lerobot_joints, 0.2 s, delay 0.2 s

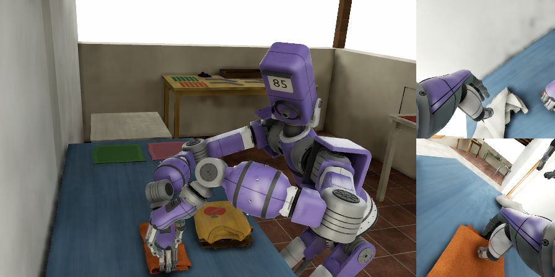R joints 103 12 -85 70 97 -55 -40, 535 109 818, 0 2 -100, 1 100 2, 28, tips 15 25 124, 21 69 125, 4 69 125, -13 67 121. L joints 129 64 -88 103 73 -70 41, 578 290 1012, 0 0 -100, -100 1 0, 24, tips 15 -27 124, 21 -66 125, 4 -66 125, -13 -67 122. Torso joints 371. Base. Camera 715 1058 1560, -27 -91 -32, -96 27 5
{"right_j1.pos": 103.1, "right_j2.pos": 11.6, "right_j3.pos": -84.6, "right_j4.pos": 69.8, "right_j5.pos": 96.5, "right_j6.pos": -54.5, "right_j7.pos": -39.9, "right_grip.pos": 30, "right_thumb_x.pos": 14.8, "right_thumb_y.pos": 25.2, "right_thumb_z.pos": 123.6, "right_index_x.pos": 20.8, "right_index_y.pos": 68.7, "right_index_z.pos": 125.1, "right_middle_x.pos": 4.2, "right_middle_y.pos": 68.5, "right_middle_z.pos": 125.2, "right_ring_x.pos": -12.6, "right_ring_y.pos": 66.8, "right_ring_z.pos": 121.4, "left_j1.pos": 129.5, "left_j2.pos": 64.5, "left_j3.pos": -87.7, "left_j4.pos": 102.6, "left_j5.pos": 72.9, "left_j6.pos": -70.2, "left_j7.pos": 40.6, "left_grip.pos": 25, "left_thumb_x.pos": 14.7, "left_thumb_y.pos": -27.2, "left_thumb_z.pos": 124.3, "left_index_x.pos": 20.9, "left_index_y.pos": -66.2, "left_index_z.pos": 125.3, "left_middle_x.pos": 4.1, "left_middle_y.pos": -66.2, "left_middle_z.pos": 125.3, "left_ring_x.pos": -12.8, "left_ring_y.pos": -67.0, "left_ring_z.pos": 121.7, "t1.pos": 370.5, "forward.pos": 0.0, "left.pos": 0.0, "turn_left.pos": 0.0}

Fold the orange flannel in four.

{"right_j1.pos": 102.6, "right_j2.pos": 12.1, "right_j3.pos": -84.5, "right_j4.pos": 69.9, "right_j5.pos": 96.6, "right_j6.pos": -54.3, "right_j7.pos": -40.5, "right_grip.pos": 0, "right_thumb_x.pos": 17.0, "right_thumb_y.pos": 44.4, "right_thumb_z.pos": 118.7, "right_index_x.pos": 20.8, "right_index_y.pos": 57.0, "right_index_z.pos": 122.1, "right_middle_x.pos": 4.3, "right_middle_y.pos": 62.4, "right_middle_z.pos": 123.3, "right_ring_x.pos": -12.6, "right_ring_y.pos": 61.9, "right_ring_z.pos": 121.4, "left_j1.pos": 129.5, "left_j2.pos": 64.4, "left_j3.pos": -87.7, "left_j4.pos": 102.5, "left_j5.pos": 72.9, "left_j6.pos": -70.1, "left_j7.pos": 40.5, "left_grip.pos": 25, "left_thumb_x.pos": 14.7, "left_thumb_y.pos": -26.7, "left_thumb_z.pos": 124.6, "left_index_x.pos": 20.9, "left_index_y.pos": -65.9, "left_index_z.pos": 125.3, "left_middle_x.pos": 4.1, "left_middle_y.pos": -66.3, "left_middle_z.pos": 125.3, "left_ring_x.pos": -12.8, "left_ring_y.pos": -67.0, "left_ring_z.pos": 121.6, "t1.pos": 370.4, "forward.pos": 0.0, "left.pos": 0.0, "turn_left.pos": 0.0}
